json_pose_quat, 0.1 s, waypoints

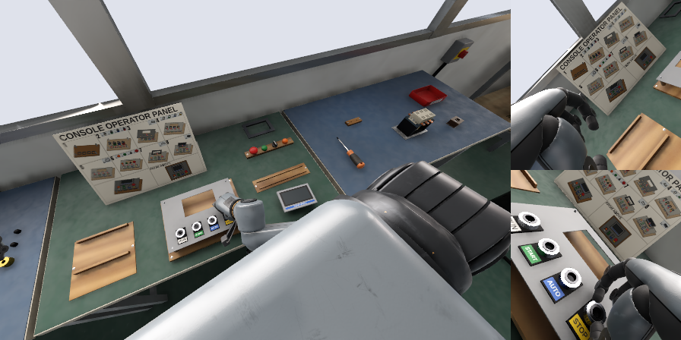R 355 -77 57, 2 0 -100, 98 21 2, 11, tips 13 28 108, 26 67 109, 6 44 64, -13 42 57. L 419 394 291, 0 0 -100, -91 42 0, 19, tips 18 -21 108, 26 -70 109, 6 -44 75, -13 -40 67. Base. Head -33 57. Camera 109 -37 715, 45 -29 -84, -54 -84 0
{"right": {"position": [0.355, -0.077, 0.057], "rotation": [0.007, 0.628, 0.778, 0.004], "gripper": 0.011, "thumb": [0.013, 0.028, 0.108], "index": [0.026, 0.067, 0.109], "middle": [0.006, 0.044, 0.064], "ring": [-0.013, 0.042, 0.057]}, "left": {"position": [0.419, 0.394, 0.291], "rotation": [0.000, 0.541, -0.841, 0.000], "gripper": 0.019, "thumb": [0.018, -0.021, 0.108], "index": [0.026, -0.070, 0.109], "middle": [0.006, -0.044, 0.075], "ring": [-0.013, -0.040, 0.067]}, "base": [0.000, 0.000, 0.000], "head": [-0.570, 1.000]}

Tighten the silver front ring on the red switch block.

{"right": {"position": [0.354, -0.078, 0.056], "rotation": [0.014, 0.796, 0.605, -0.001], "gripper": 0.000, "thumb": [0.020, 0.051, 0.096], "index": [0.024, 0.045, 0.097], "middle": [0.006, 0.045, 0.063]}, "left": {"rotation": [0.000, 0.539, -0.842, -0.001], "gripper": 0.020, "thumb": [0.018, -0.022, 0.108], "index": [0.026, -0.070, 0.110], "middle": [0.006, -0.044, 0.074]}, "head": [-0.569, 1.000]}
